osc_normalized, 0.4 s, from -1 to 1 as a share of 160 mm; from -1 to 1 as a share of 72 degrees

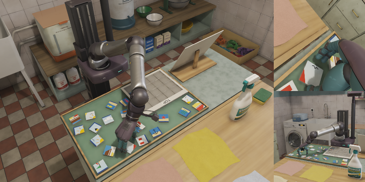R 706 -193 44, 0 -2 -100, 33 -94 2, 58, tips 15 11 124, 24 83 126, 6 83 126, -10 40 66, -22 39 60. Base. Camera 1216 -446 950, -60 37 -70, 57 82 -5

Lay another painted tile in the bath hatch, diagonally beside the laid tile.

[-0.007, -0.004, -0.105, 0.000, 0.000, 0.000, 0.06, -0.002, 0.058, 0.000, 0.000, -0.057, 0.000, 0.000, -0.061, 0.000, 0.000, 0.000, 0.000, 0.000, 0.000, 0.000, 0.000, 0.000, 0.000]
